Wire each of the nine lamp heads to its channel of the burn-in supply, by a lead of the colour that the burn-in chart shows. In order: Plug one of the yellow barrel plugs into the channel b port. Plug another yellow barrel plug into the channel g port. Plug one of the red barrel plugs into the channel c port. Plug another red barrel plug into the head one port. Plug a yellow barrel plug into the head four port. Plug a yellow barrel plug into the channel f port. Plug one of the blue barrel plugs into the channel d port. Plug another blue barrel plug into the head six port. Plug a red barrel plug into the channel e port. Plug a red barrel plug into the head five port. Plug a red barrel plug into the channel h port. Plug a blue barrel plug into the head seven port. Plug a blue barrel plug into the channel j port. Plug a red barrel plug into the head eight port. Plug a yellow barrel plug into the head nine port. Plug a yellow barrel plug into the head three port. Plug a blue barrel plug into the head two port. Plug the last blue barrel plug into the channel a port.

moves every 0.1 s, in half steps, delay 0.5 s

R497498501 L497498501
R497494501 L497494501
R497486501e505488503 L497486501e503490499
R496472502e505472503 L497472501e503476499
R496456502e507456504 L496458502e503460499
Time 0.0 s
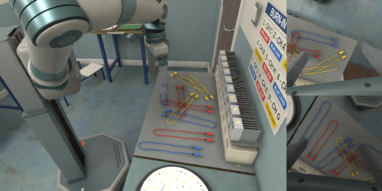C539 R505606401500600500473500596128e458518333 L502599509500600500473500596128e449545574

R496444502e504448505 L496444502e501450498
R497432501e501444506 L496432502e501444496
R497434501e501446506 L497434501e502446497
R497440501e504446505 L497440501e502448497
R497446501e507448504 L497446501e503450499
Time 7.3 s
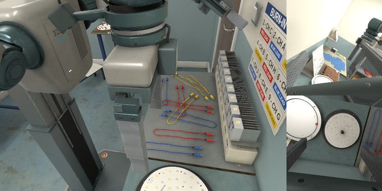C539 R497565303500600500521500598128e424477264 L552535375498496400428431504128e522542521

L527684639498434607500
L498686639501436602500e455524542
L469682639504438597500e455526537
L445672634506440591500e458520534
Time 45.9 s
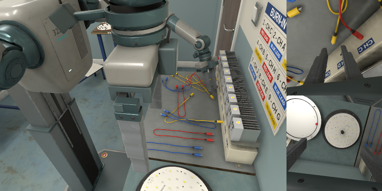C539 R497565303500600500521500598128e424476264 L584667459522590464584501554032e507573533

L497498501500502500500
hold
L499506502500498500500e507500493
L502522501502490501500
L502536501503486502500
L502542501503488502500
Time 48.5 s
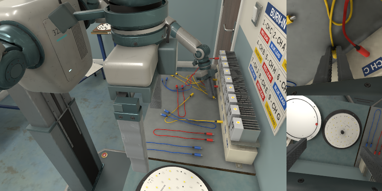C539 R497565303500600500521500598128e424476264 L585679459524591467581500558011e509578529

L491414499500466500500
L473398497500452500500e483468532
L456384497500440500500e475472536
L441378494500436500500
L443382495500436500500
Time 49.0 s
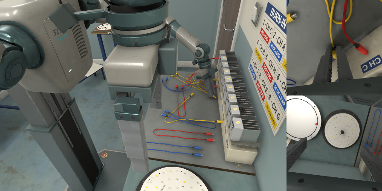C539 R498565303500600500521500598128e424476264 L585676459525591468580500560011e509577530

L476410489500444500500
L517442485499452502500
L543476483499468502500
L546494485500480500500
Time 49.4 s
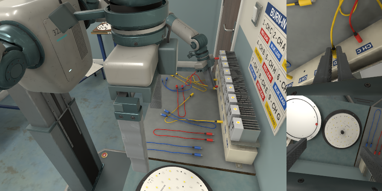C539 R497565303500600500521500598128e424476264 L581660459532592475562500578011e505571536

L529500493
hold
hold
L498496499500500500500
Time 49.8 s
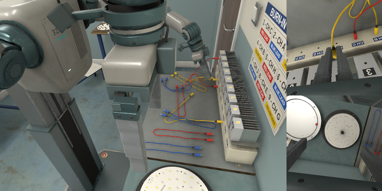C539 R497565303500600500521500598128e424476264 L576643458539591487532500595011e505568537

hold
hold
hold
hold
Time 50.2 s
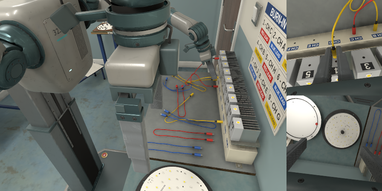C539 R498565303500600500521500598128e424476264 L583643456539592491524500597011e509569533

L503498499
L511500498500498500500
L515500496
L516498494
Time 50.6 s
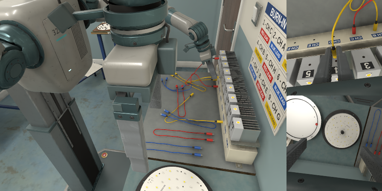C539 R497565303500600500521500598128e424476264 L583643456539592491524500597011e509569532

L515498496
L515496496
L517496497
L519496496
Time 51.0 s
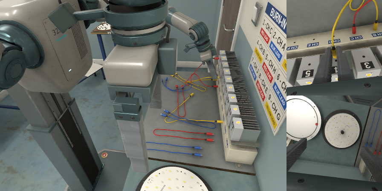C539 R497565303500600500521500598128e424476264 L584643456539592491523500597011e510569532

L521496495
L522496496
L518496495
L512496496
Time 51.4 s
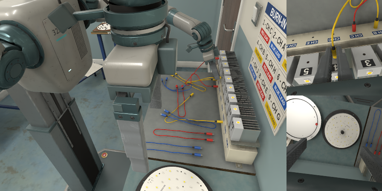C539 R497565303500600500521500598128e424476264 L586643455538592491523500597011e511570530

L506498499e502494501
L497498501e494496508
L494498501
hold
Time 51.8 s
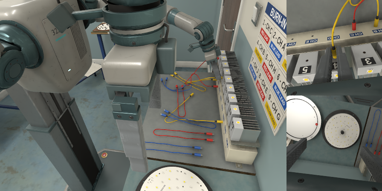C539 R497565303500600500521500598128e424476264 L587643455537592492523500597011e512570528

L496498499
hold
hold
hold
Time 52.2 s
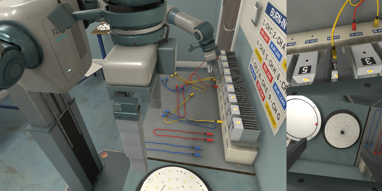C539 R497565303500600500521500598128e425476264 L587643455538592492523500597011e513569529

L497498498500500500511
hold
hold
hold
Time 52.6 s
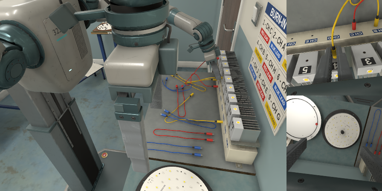C539 R498565303500600500521500598128e424476264 L587643455539592491523500597011e512569529

L492488504
L480470508
L465460520498490499500
L453464534498474499500
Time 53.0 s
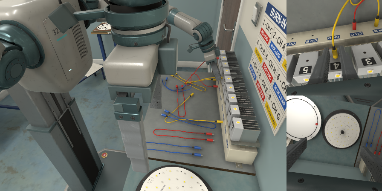C539 R497565303500600500521500598128e424476264 L587643455539592491523500597022e512569529

L441484559499448497503
L432510582499424497500
L426530602501404498500e473518523
L422540612502392497500e476522518
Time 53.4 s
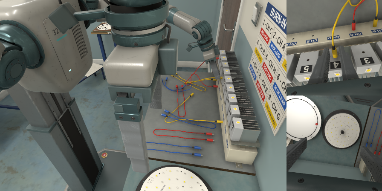C539 R498565303500600500521500598128e424476264 L585641455539592491522500597022e511568530

L420544615502388497500e479522513
L419544617502386497500
L418544618504386498500
L415544619506386499500
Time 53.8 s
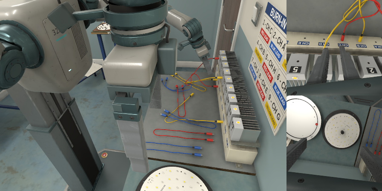C539 R497565303500600500521500598128e424476264 L575639466541591504490500600025e506568536

L416544617506386499500
L414544616506386499500
L416542614507386500500e469512520
L416542614506386502500e467504524
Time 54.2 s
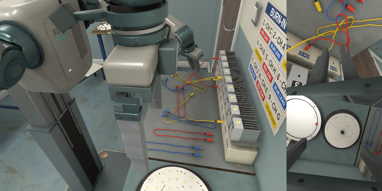C539 R497565303500600500521500598128e424476264 L562647485532590529432501573025e502571539

L423546603506392502500e471502521
L437552583504400501500
L456554555504418501500
L477550528502438501500
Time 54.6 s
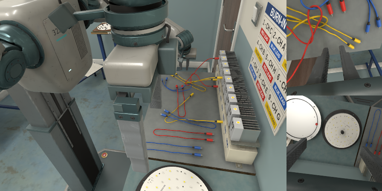C539 R497565303500600500521500598128e424476264 L548654505506589545401500514025e496575542

L490538508500460500500
hold
L497506501501492498500
L497500501
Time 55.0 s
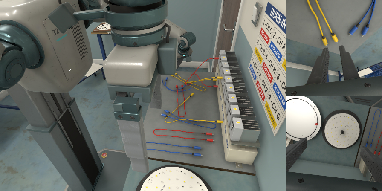C539 R497565303500600500521500598128e424476264 L536663522477588542412500453025e491576546

hold
hold
L499514497498506499500
L502528497498512499500
